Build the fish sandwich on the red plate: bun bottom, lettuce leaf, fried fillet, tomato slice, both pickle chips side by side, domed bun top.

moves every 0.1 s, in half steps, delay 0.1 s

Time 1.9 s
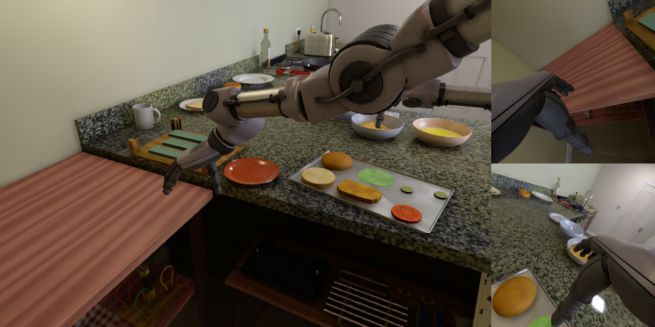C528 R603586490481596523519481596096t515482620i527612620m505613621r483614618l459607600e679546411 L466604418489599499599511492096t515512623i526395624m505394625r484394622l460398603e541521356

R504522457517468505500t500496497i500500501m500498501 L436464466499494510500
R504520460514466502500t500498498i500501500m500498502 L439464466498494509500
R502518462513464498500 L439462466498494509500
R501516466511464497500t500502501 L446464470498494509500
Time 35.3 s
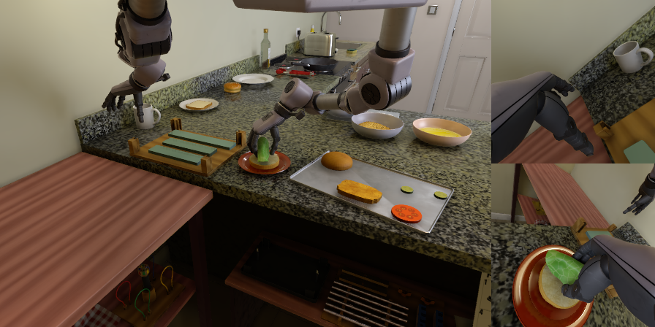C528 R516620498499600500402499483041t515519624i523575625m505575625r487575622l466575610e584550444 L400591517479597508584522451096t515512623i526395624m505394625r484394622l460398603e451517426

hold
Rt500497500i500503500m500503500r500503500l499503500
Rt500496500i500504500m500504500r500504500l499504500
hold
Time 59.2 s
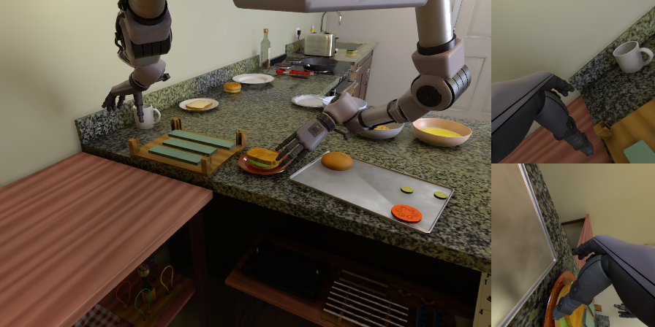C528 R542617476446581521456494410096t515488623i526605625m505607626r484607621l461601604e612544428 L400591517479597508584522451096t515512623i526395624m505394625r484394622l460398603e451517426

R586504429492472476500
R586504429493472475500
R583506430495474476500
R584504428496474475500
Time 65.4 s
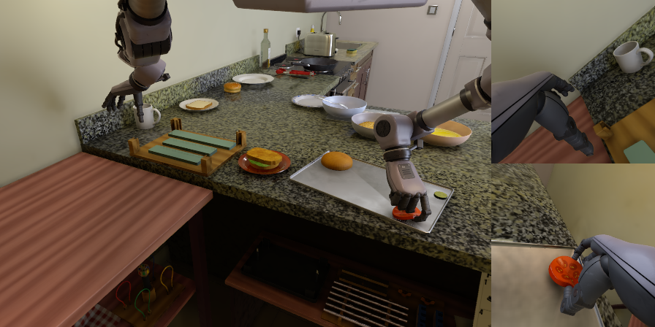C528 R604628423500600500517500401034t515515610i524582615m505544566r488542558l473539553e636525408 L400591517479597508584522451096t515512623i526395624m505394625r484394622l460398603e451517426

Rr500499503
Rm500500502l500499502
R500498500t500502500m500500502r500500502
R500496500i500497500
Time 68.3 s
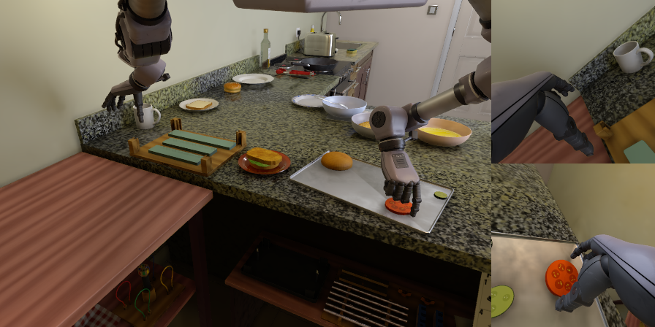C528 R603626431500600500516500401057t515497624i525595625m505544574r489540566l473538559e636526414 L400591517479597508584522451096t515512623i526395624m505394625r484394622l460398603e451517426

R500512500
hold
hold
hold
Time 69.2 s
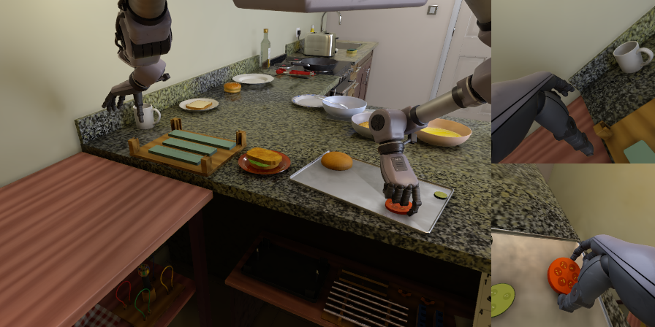C528 R603627431500600500516500401043t515507619i524586619m505544574r489540566l473538559e635527414 L400591517479597508584522451096t515512623i526395624m505394625r484394622l460398603e451517426

Rt500506493i499494494
Rt500505500i499494499
Rt501511499i499488499m500500497r500500498l500500498
Rt502516498i499483497r500500497
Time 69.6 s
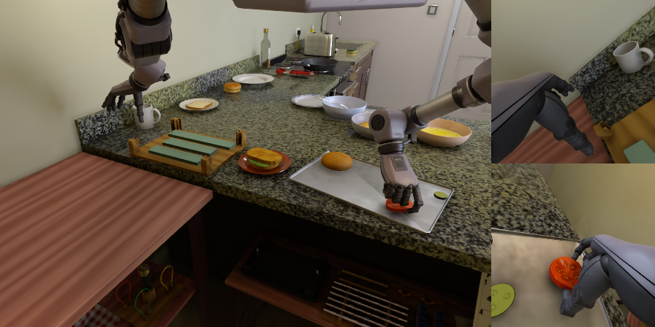C528 R603627431500600500516500401037t515511615i524582616m505544574r489540565l473538559e635527414 L400591517479597508584522451096t515512623i526395624m505394625r484394622l460398603e451517426

Rt502516496i499484495m500500497r500500497l500500497
Ri499487496m500500497r500500497
Rt501509498i499491498m500500497r500500497l500500498
Rt501505497i500494496m500500497r500500497l500500498
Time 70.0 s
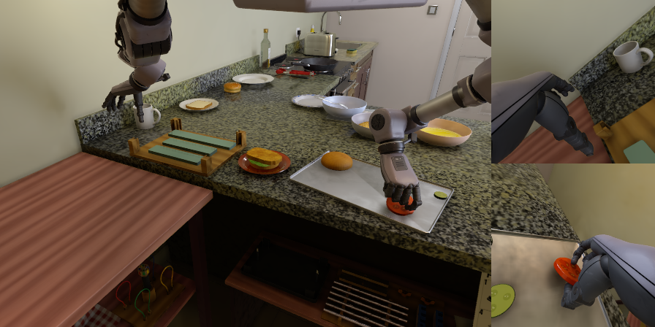C528 R603627431500600500516500401016t516525612i523568611m505544569r489540561l473538556e635527414 L400591517479597508584522451096t515512623i526395624m505394625r484394622l460398603e451517426

Rt499491497i501509498m500500505r500500505l500500504
Rt499487500i501513502
hold
Rt500495502l500500501
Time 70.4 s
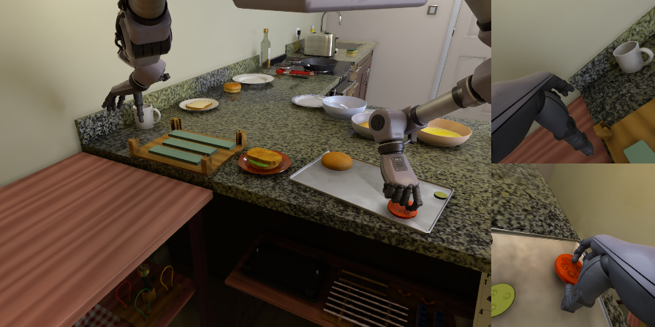C528 R603627431500600500516500401032t515514611i524579612m505544574r489540566l473538560e635527414 L400591517479597508584522451096t515512623i526395624m505394625r484394622l460398603e451517426

hold
hold
hold
hold
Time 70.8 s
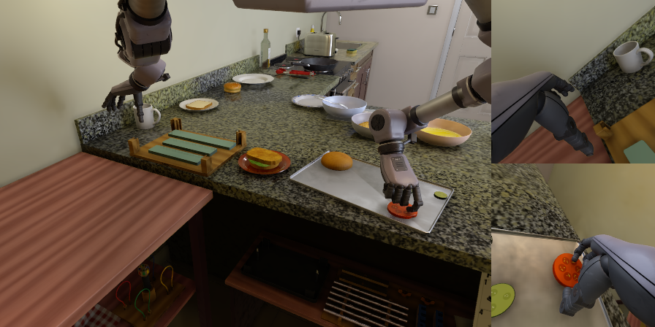C528 R603627431500600500516500401034t515513612i524580613m505544574r489540566l473538560e635527414 L400591517479597508584522451096t515512623i526395624m505394625r484394622l460398603e451517426

R500496500t500498503i500502503
R500494497500498500500t500499502i500502502
R501492496t500496506i500504506
R500492494500498500500t500499502i500501502
R501492493500498500500t500496505i500503505
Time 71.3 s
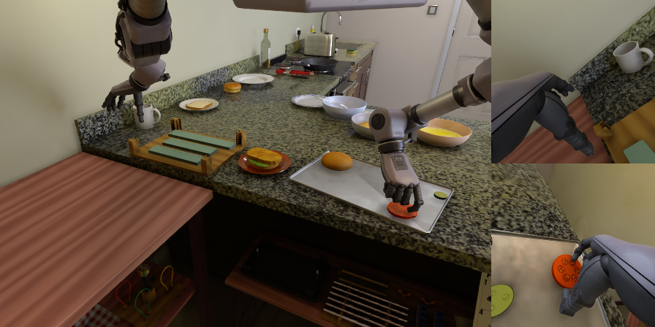C528 R603626431500600500517500401039t515510616i524584618m505544574r489540566l473538560e636526413 L400591517479597508584522451096t515512623i526395624m505394625r484394622l460398603e451517426

R500492492500496500500t500498502i500501501
R500496492500496500500t500495506i500504506
R500500494t500498504i500501502
R500502494500498500500t500496504i500504504
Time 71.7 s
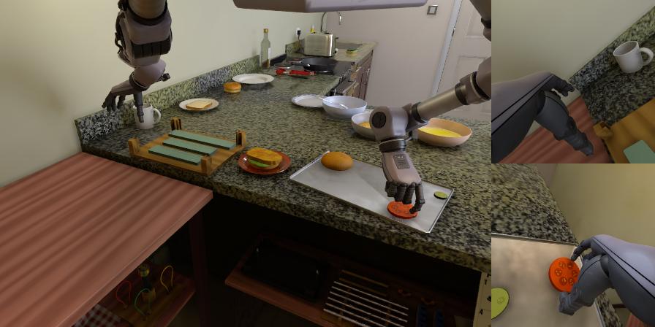C528 R603625429500600500519500402045t515505622i524587623m505544574r489540566l473538560e637525412 L400591517479597508584522451096t515512623i526395624m505394625r484394622l460398603e451517426

R501504493500496500500t500499501i500501502
R500506492500496500500t500497501i500504502
R501508493t500494501i501506501
R501510496500498500500
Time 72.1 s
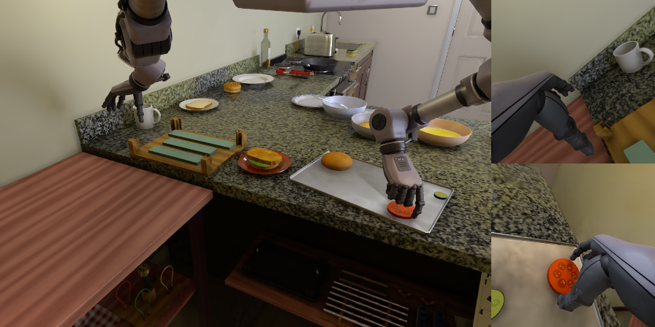C528 R603626428500600500522500402050t515502624i525591625m505544574r489540566l473538560e636525411 L400591517479597508584522451096t515512623i526395624m505394625r484394622l460398603e451517426

R500510497
R499508499
hold
R500504500
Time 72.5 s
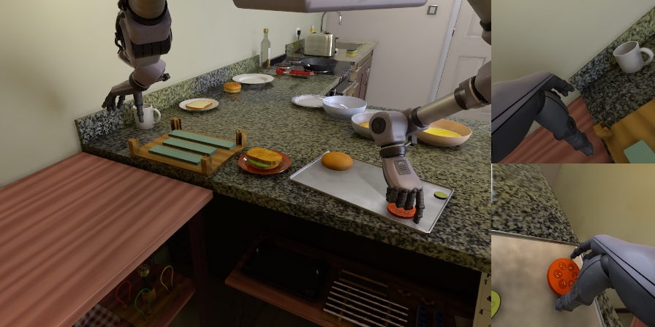C528 R603627427500600500522500403057t515498625i525596626m505544574r489540566l473538560e635526410 L400591517479597508584522451096t515512623i526395624m505394625r484394622l460398603e451517426

Ri500498500
Rt500504500i499494500
Rt500507499i499491497
Rt500511493i499488492
Rt501512490i500492494
Rt501507493i500495493
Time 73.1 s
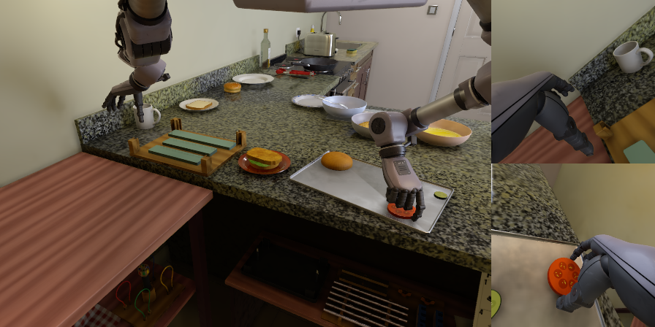C528 R603628427500600501522501403045t515505621i524585620m505544574r489540566l473538560e635527410 L400591517479597508584522451096t515512623i526395624m505394625r484394622l460398603e451517426

Rt500506493i499494494
Rt500505500i500494499
Rt500511499i499488499m500500497r500500497l500500498
Rt501516497i499483496
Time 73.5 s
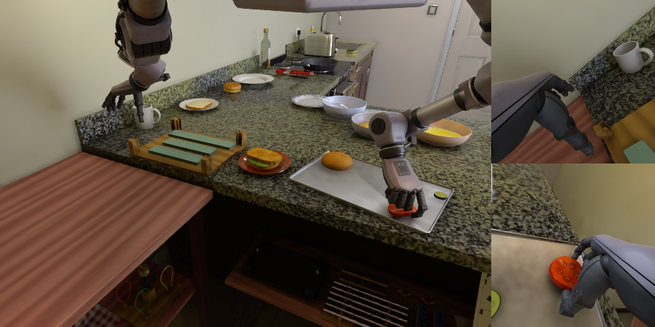C528 R603628427500600500522500403039t515510615i524584616m505544574r489540566l473538560e635527410 L400591517479597508584522451096t515512623i526395624m505394625r484394622l460398603e451517426

Rt501517496i499483495m500500497r500500497l500500497
Rm500500497r500500497
R499502501t501509498i499491498m500500497l500500498
R499502501t501504499i500496499m500500497r500500497l500500498
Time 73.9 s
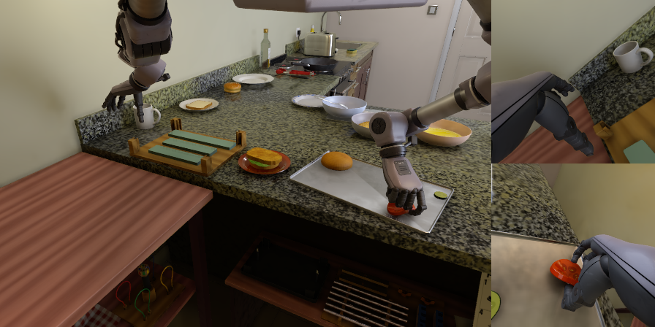C528 R603627427500600500522500403022t515521612i523572613m505544570r489540562l473538556e635527410 L400591517479597508584522451096t515512623i526395624m505394625r484394622l460398603e451517426

Rt501503498i500496497m500500497r500500497l500500498
Rt501505495i500495495m500500497l500500498
Rt501504496m500500497r500501497l500501498
Rt501505497r500501498l500501498
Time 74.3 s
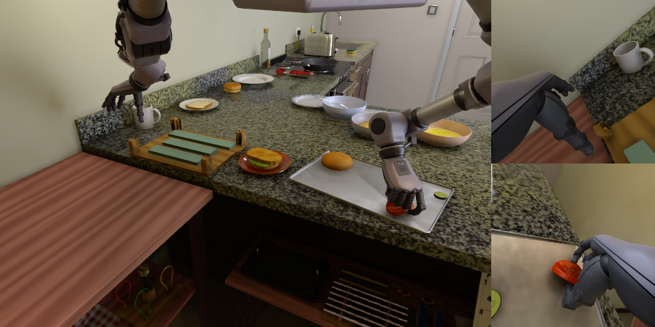C528 R603628427500600500522500403022t515521609i523572610m505544566r489540558l473538554e635527410 L400591517479597508584522451096t515512623i526395624m505394625r484394622l460398603e451517426

Rt501504499i500496499r500502500l500501499
R500502500t501503500i500497500m500500502r500501502l500501500
Rm500500503r500500503l500500502
Rt500502500i500497499m500500504r500499503l500500503
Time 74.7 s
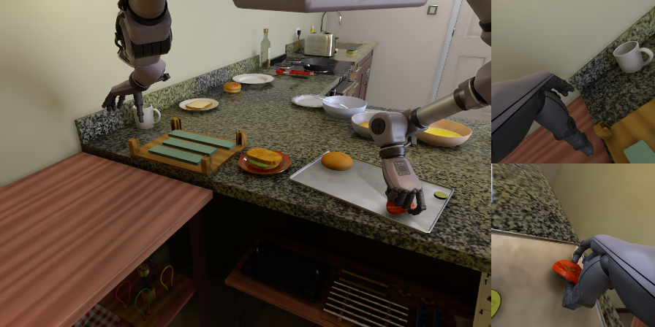C528 R603628427500600500522500403022t515521609i523572610m505544565r488542558l473539553e635527410 L400591517479597508584522451096t515512623i526395624m505394625r484394622l460398603e451517426

Ri500497499m500500504r500499503l500499503
Rt500502499i500498499r500499503
Rt500498500i500502500m500500506r500499505l500499504
Rt500494500i500506500
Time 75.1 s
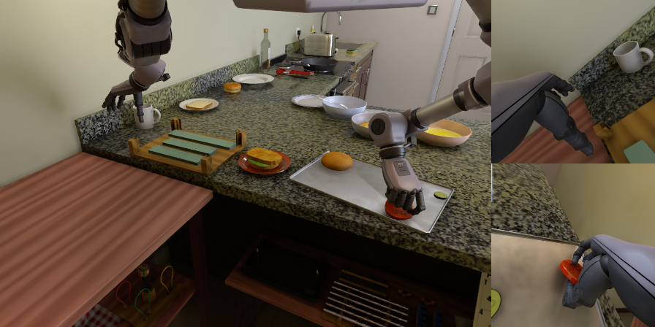C528 R603628427500600500522500403019t515523608i523570609m505544570r489541562l473538556e635527410 L400591517479597508584522451096t515512623i526395624m505394625r484394622l460398603e451517426

Rt500491503i501509503m500500503
Rr500500501
R500502500
Rt500498501
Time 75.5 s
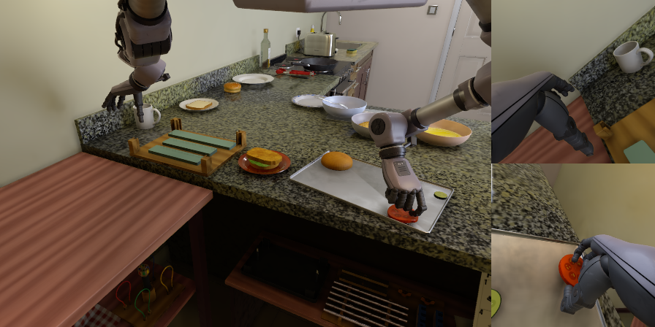C528 R603628427500600500522500403032t515514611i524579612m505544574r489540566l473538559e634527410 L400591517479597508584522451096t515512623i526395624m505394625r484394622l460398603e451517426

R500500500
R500500500
hold
R500500500503500500500
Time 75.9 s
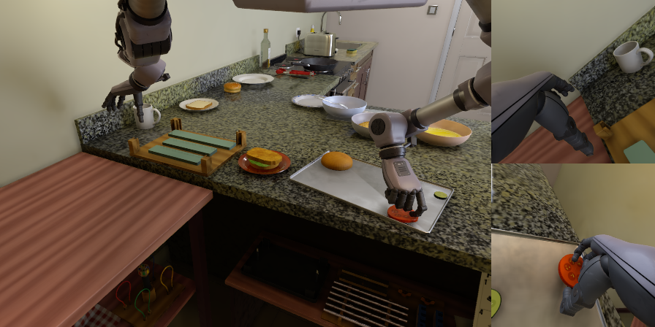C528 R603628427500600500522500403034t515513611i524579612m505544574r489540566l473538559e634527410 L400591517479597508584522451096t515512623i526395624m505394625r484394622l460398603e451517426

R500500500509500502500
R503500500511500502500
R508500510509500502500
R512500519
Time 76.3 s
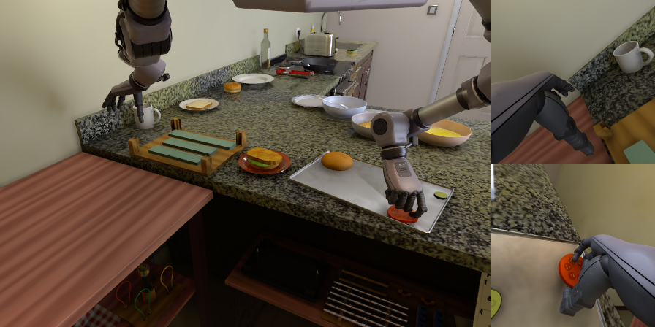C528 R603628428499600506522506403034t515513612i524579612m505544574r489540566l473538559e636525410 L400591517479597508584522451096t515512623i526395624m505394625r484394622l460398603e451517426

R517500523
R517500523i500501501
R515500522
R512496519
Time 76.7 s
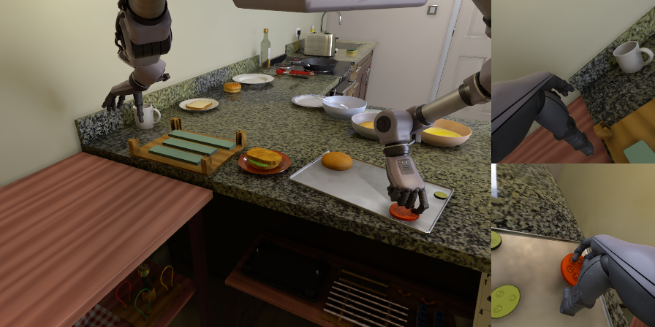C528 R607628432498600507522507403034t515513612i524580613m505544574r489540566l473538559e638524414 L400591517479597508584522451096t515512623i526395624m505394625r484394622l460398603e451517426

R506484508500502500500
R500474494499508499500t500497503i500503503
R493474480494518497500i500503504
R487480475493526499500t500498503i500501502
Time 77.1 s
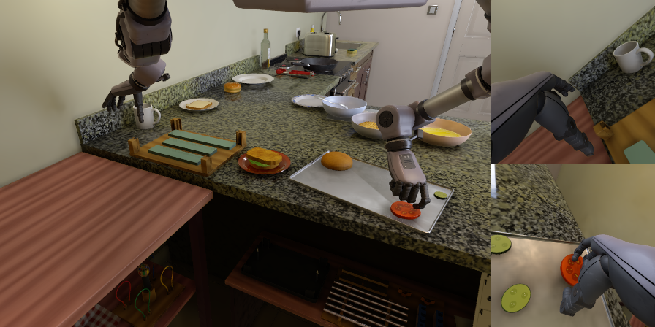C528 R608624433499600506518506402037t515511613i524582615m505544574r489540566l473538559e641520415 L400591517479597508584522451096t515512623i526395624m505394625r484394622l460398603e451517426

R486488474492528500500t500496506i500503505
R489494476493524499500t500494509i500506509
Rt500491508
R498500496499504501500t500492504i500508504
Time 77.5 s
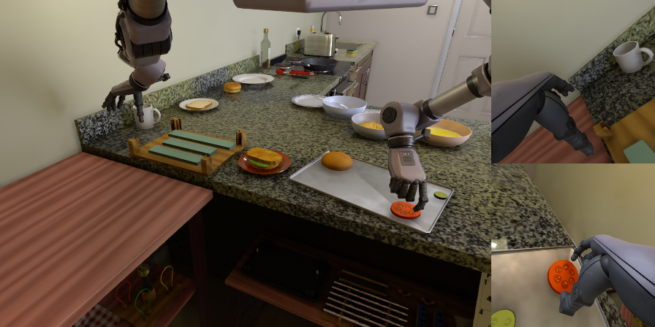C528 R605622428501600501501501400046t515505622i524589624m505544574r489540566l473538559e641519414 L400591517479597508584522451096t515512623i526395624m505394625r484394622l460398603e451517426

hold
Rt500497500
hold
R500504500500506500500
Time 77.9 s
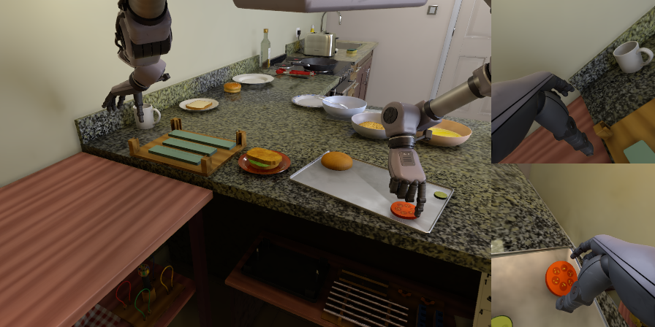C528 R605622428500600500500500400056t515498624i525595626m505544574r489540566l473538559e641519414 L400591517479597508584522451096t515512623i526395624m505394625r484394622l460398603e451517426

R500508497500514500500
R498512496500520500500
R498518496499524499500
R500520497500520500500
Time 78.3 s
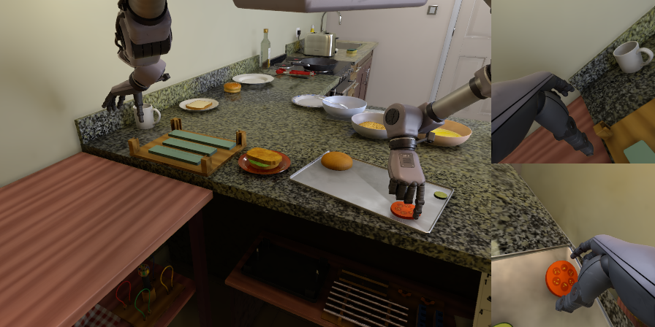C528 R605624427500600500489500401057t515498624i525595626m505544574r489540566l473538559e641520413 L400591517479597508584522451096t515512623i526395624m505394625r484394622l460398603e451517426

R499520499
R499514499500502500500
hold
R500502500
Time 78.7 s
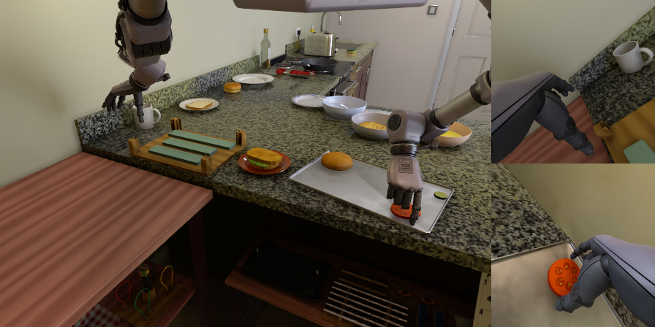C528 R605627427500600500483500402057t515498624i525595626m505544574r489540566l473538559e639522412 L400591517479597508584522451096t515512623i526395624m505394625r484394622l460398603e451517426

Rt500501500i500501499
Rt500505500i500497499
Rt500508497i499494500
Rt500511492i499491496
Ri499489491
Rt501505493i500493493
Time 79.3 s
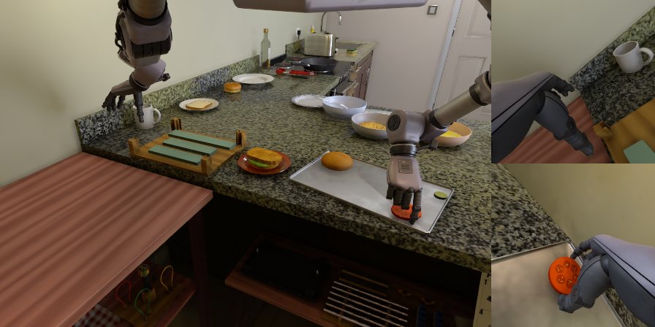C528 R605627427500600500483500402045t515507619i524589623m505544574r489540566l473538559e639522412 L400591517479597508584522451096t515512623i526395624m505394625r484394622l460398603e451517426

Rt501506495i500495497
Rt500509498i499491500m500500499r500500499l500500499
Rt501513498i499484498m500500497r500500497l500500497
Rt501516498i499481497
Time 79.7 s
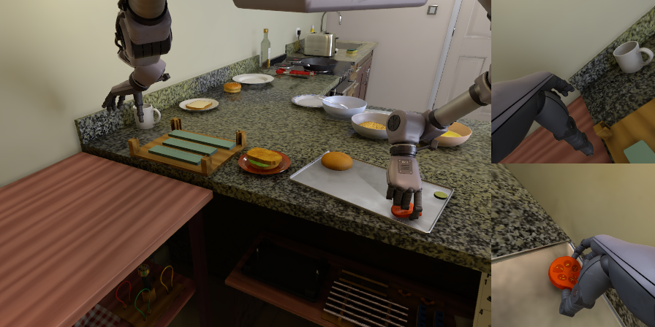C528 R605627427500600500483500402037t515512614i524585618m505544574r489540565l473538559e639522412 L400591517479597508584522451096t515512623i526395624m505394625r484394622l460398603e451517426

Rm500500497r500500497l500500498
Rm500500497r500500497l500500498
Rt500502499m500500497l500500498
Rt501509493i500492490m500500497r500500497l500500498
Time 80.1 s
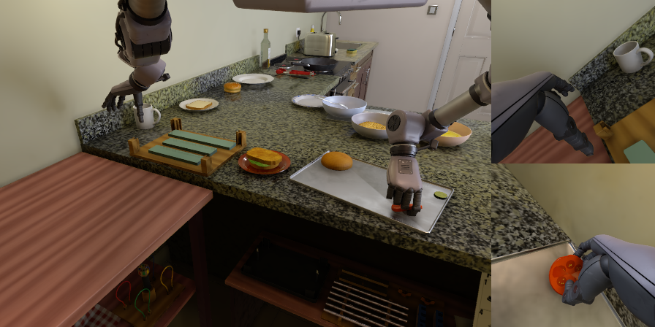C528 R605627427500600500483500402015t516526612i523568615m505544569r489540561l473538555e639522412 L400591517479597508584522451096t515512623i526395624m505394625r484394622l460398603e451517426

Rt500506494i500495491m500500497l500501498
Rt500507496i500494495m500500497r500501497l500501498
Rt500502500i500498500m500500497l500501498
Rt500500501i500499501m500501498r500501499l500501499
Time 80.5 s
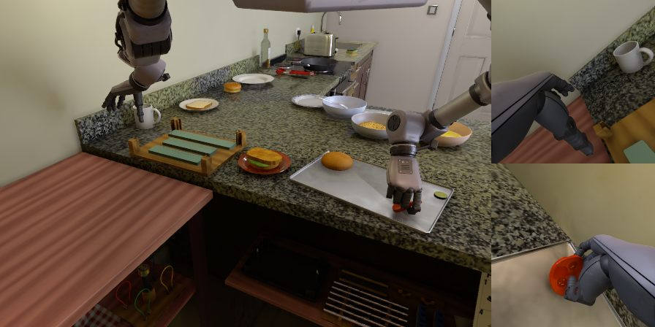C528 R605627427500600500483500402006t516533607i522562608m505544566r488541558l473539553e639522412 L400591517479597508584522451096t515512623i526395624m505394625r484394622l460398603e451517426

R500502500m500500501r500501501l500501501
Rm500500502r500500502l500500502
R500502500t500501500m500499503r500500503l500499503
R500502500m500500503r500499503
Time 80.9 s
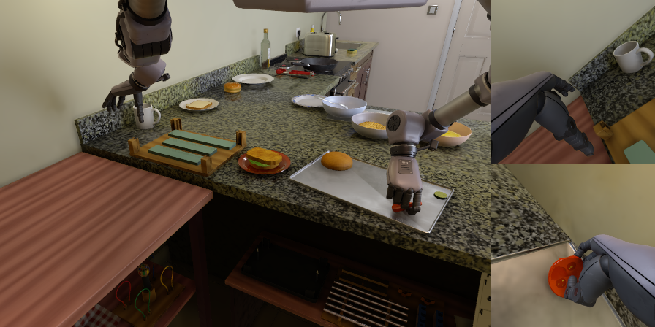C528 R605628427500600500483500402006t516532607i522563610m505544566r488541559l473539554e639522412 L400591517479597508584522451096t515512623i526395624m505394625r484394622l460398603e451517426

Rt500500501m500500504r500499503l500499502
R500502500r500499503l500500502
Rl500500502
Ri500499499m500500502
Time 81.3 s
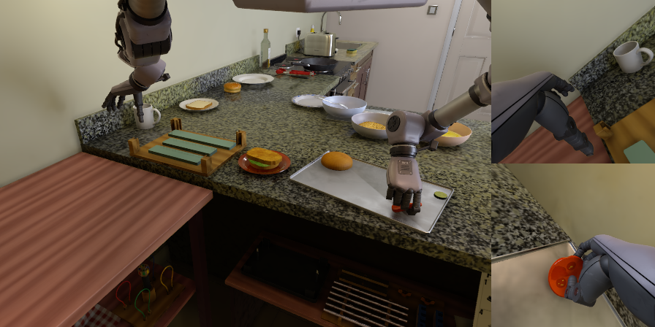C528 R605628427500600500483500402006t516533608i522563610m505544570r489540563l473538557e639522412 L400591517479597508584522451096t515512623i526395624m505394625r484394622l460398603e451517426

Rr500500501
hold
Rt500502500i500497499
Rt500502499m500500498r500501498l500500498
R500498500m500500497r500500497
R500494500t500502499i500497498m500500497r500500497l500500498
R500488500503500500500i500497498m500500497r500501497l500501498
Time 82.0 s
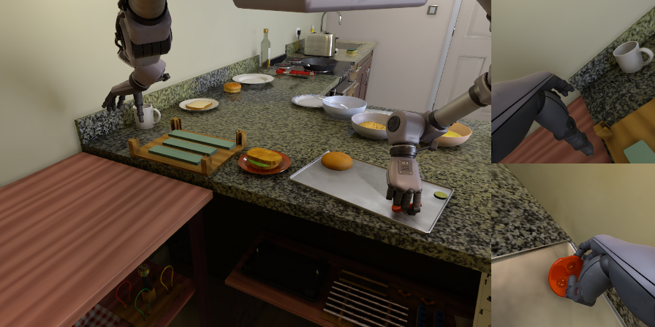C528 R605628427500600500483500402005t516533607i522563610m505544569r489541562l473538556e639522412 L400591517479597508584522451096t515512623i526395624m505394625r484394622l460398603e451517426

R500482500506500500500t500502500
R500474497510500498500
R500468497513500498500i500498499
R499464499515500498500
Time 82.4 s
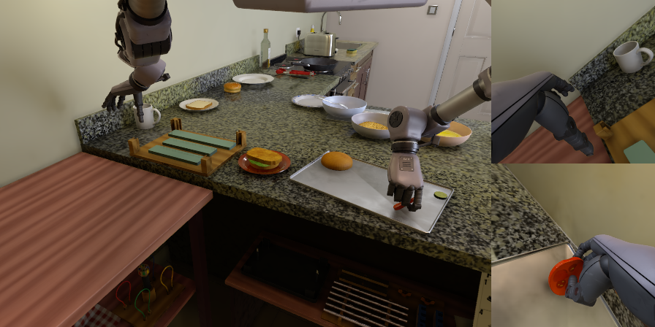C528 R605623427501600505483506402003t515534608i522561609m505544567r488542559l473539554e644516412 L400591517479597508584522451096t515512623i526395624m505394625r484394622l460398603e451517426

R496464502517500496500i500498499
R492468503517500496500t501502499
R486474503514500499500
R489482503510500501500
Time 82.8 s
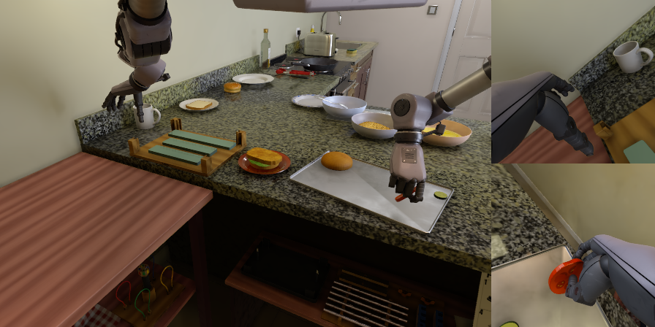C528 R604616428504598517483518403002t516535607i522561609m505544567r488542559l473539554e649508414 L400591517479597508584522451096t515512623i526395624m505394625r484394622l460398603e451517426

hold
hold
hold
Rl500500499
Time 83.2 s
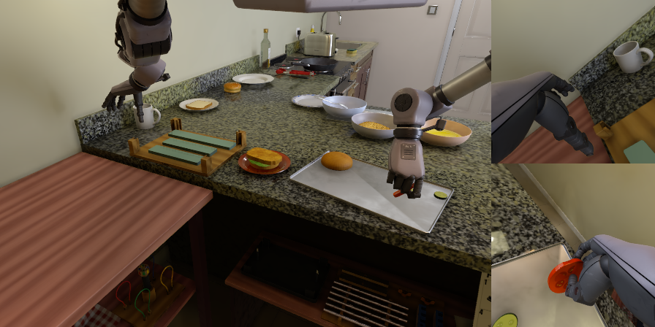C528 R603615428503598520483520404002t516535607i522561609m505544567r488542559l473539554e649507415 L400591517479597508584522451096t515512623i526395624m505394625r484394622l460398603e451517426

hold
R490498508501502499500t500501500
R475498518501508499500i500498500
R459496533500512500500
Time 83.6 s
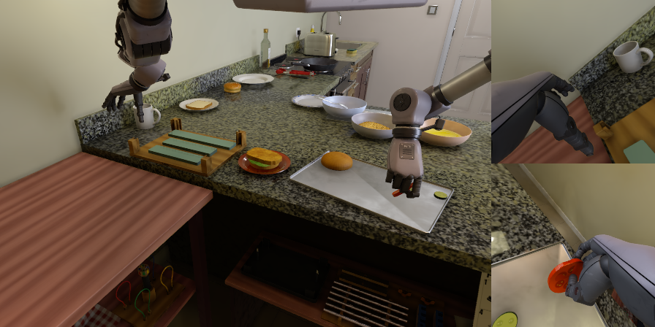C528 R601614430504598521481521404002t516535607i522561609m505544567r488542559l473539553e648508415 L400591517479597508584522451096t515512623i526395624m505394625r484394622l460398603e451517426

R448494542500516500500t500502500i500497499
R432492554500520500500
R424492560500524500500
R418492566500524500500i500497499
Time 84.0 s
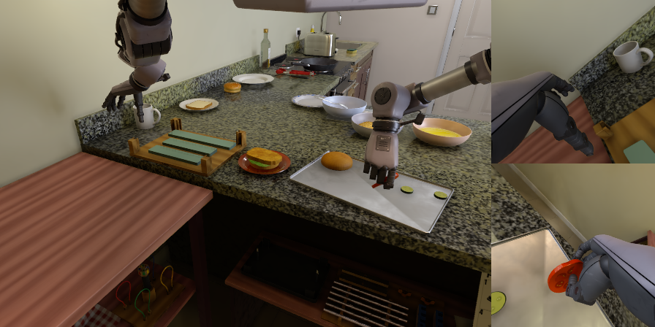C528 R587613440507598520467521408001t515536608i522560609m505544567r488542559l473539553e642518417 L400591517479597508584522451096t515512623i526395624m505394625r484394622l460398603e451517426

R417494568500524500500
R415494569500526500500t501502499
R415494569500526500500
R415494569501526501500
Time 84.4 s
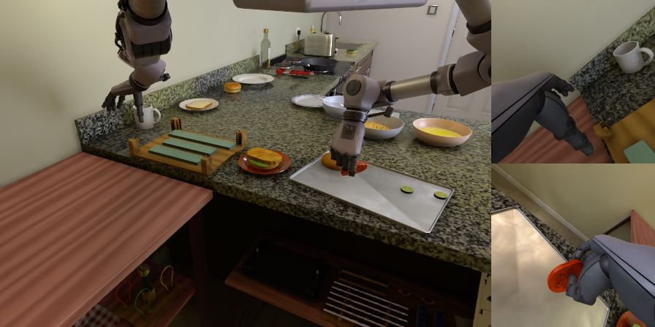C528 R570611455511598518451521415000t516536608i522559609m505544567r488542559l473539553e630533421 L400591517479597508584522451096t515512623i526395624m505394625r484394622l460398603e451517426

R417496568501526501500t500502499
R417496568500526500500
R415496569500526500500
R414496568500526500500i500497499
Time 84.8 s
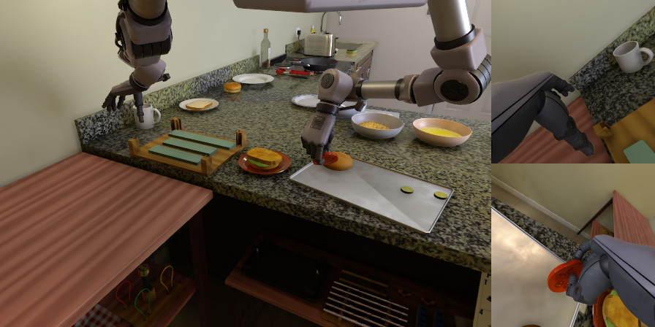C528 R553611469514598515436520426000t515536607i522559609m505544567r488542559l473539553e613544428 L400591517479597508584522451096t515512623i526395624m505394625r484394622l460398603e451517426

R415496566500526500500
R415496569503524500500
R415498569503524500500t501502499
R418502566500526500500
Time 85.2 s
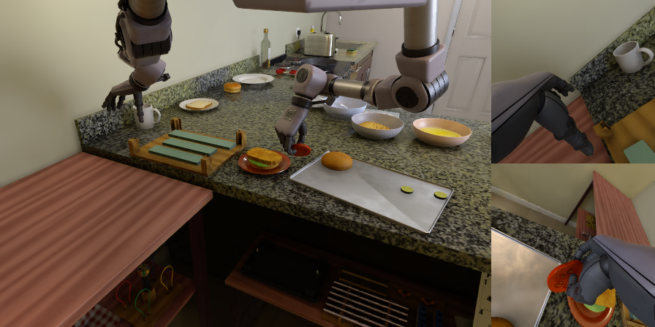C528 R535610483517598513423521439000t515537607i522559610m505544567r488542559l473539553e595550437 L400591517479597508584522451096t515512623i526395624m505394625r484394622l460398603e451517426

R420504565500526500500
R429508557501522501500
R439512550501518501500
R459518533501512501500
